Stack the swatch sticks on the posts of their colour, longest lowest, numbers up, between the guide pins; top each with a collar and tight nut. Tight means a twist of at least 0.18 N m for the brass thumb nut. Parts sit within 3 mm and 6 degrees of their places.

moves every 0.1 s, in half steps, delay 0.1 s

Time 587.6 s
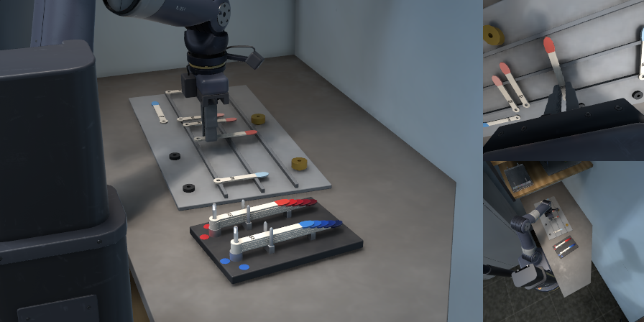C526 R489649583500600500526500404011e448554520

R507466442500496500500
R507476420500496500500
R510484408498496500500
R511486402498494500500
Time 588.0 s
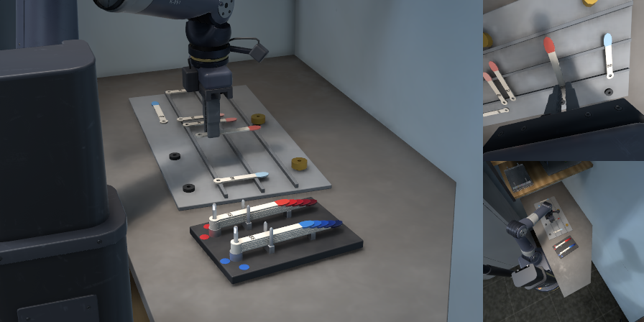C526 R490643569500600501529501404011e443551510

R512488400498492500500
R512488400498492500500
R512486400498492500500
R512484398498492500500
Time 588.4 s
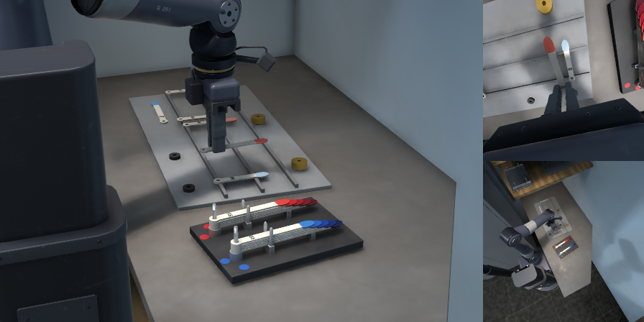C526 R493640547500600501534501406011e435549498

R512484400498494500500
R511482402498494502500
R511486404498494502500
R510492406498494500500
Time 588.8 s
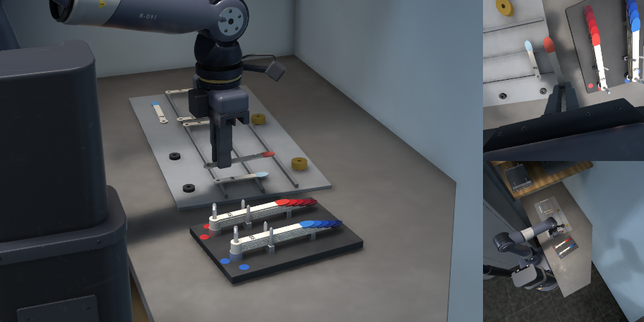C526 R495636526500600501539501408011e425549491

R510498416
R509502430498496500500
R508510446
R507514461
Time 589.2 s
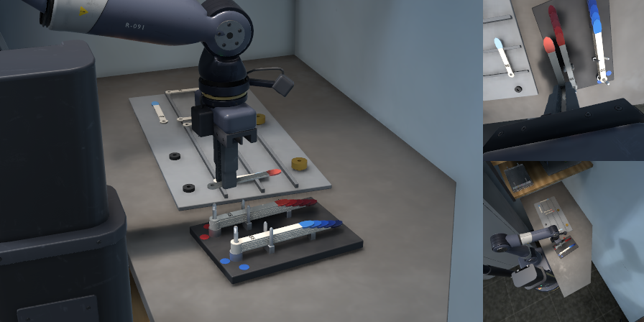C526 R496636509500600501542501409011e419550491

R505514479
R502514492
hold
R500502502
